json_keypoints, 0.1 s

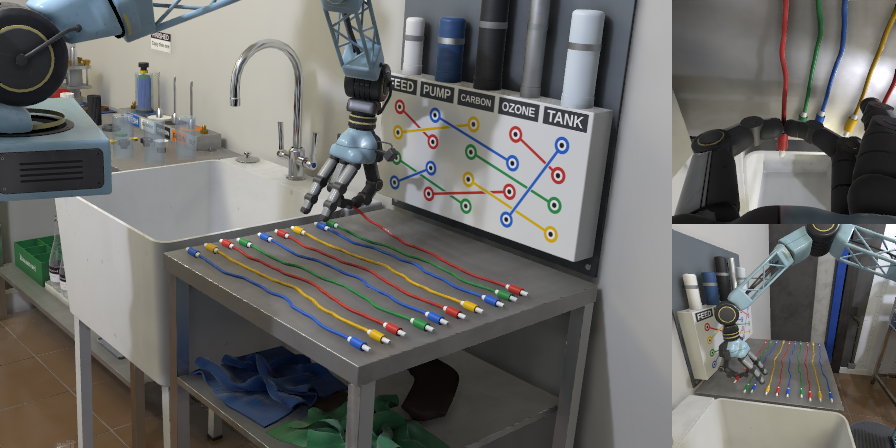R 762 322 896, -8 0 -100, -94 -33 8, 0, tips 0 -13 157, 30 105 171, 0 10 159, -30 106 171. Base. Camera -33 -1335 1436, 40 87 -30, 91 -40 5
{"arm": {"points": [771.6, 322.8, 1015.3, 771.2, 325.7, 895.0, 752.4, 319.1, 896.5], "thumb": [0.0, -13.3, 156.8], "index": [30.3, 105.4, 171.1], "middle": [0.0, 9.8, 159.1], "ring": [-30.3, 105.6, 171.2]}, "base": [0.0, 0.0, 0.000]}

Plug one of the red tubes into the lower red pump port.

{"arm": {"points": [772.0, 323.0, 1015.1, 771.5, 325.7, 894.7, 752.7, 319.2, 896.3], "thumb": [0.0, -4.2, 152.2], "index": [30.3, 97.4, 176.1], "middle": [0.0, -5.3, 150.6], "ring": [-30.3, 99.2, 175.2]}}
